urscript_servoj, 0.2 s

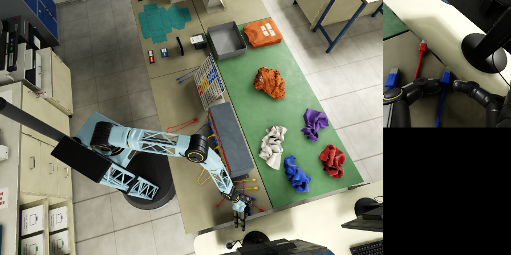R joints 68 84 -21 74 18 -16 96, 127 -917 11, -14 -70 -70, -99 5 15, 20, tips 0 -23 158, 30 125 157, 0 21 160, -30 124 158. Torso joints 738. Camera -26 -639 1659, 30 22 -93, 48 -88 -5
servoj([1.1921, 1.4721, -0.3669, 1.2854, 0.3218, -0.2873, 1.6836])
rq_move(221)
set_thumb([0.000, -0.023, 0.158])
set_index([0.030, 0.125, 0.157])
set_middle([0.000, 0.021, 0.160])
set_ring([-0.030, 0.124, 0.158])
set_torso([0.738])

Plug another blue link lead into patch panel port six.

servoj([1.1894, 1.4742, -0.3697, 1.2850, 0.3246, -0.2869, 1.6833])
rq_move(233)
set_thumb([0.000, -0.018, 0.158])
set_middle([0.000, 0.016, 0.160])
set_ring([-0.030, 0.125, 0.157])
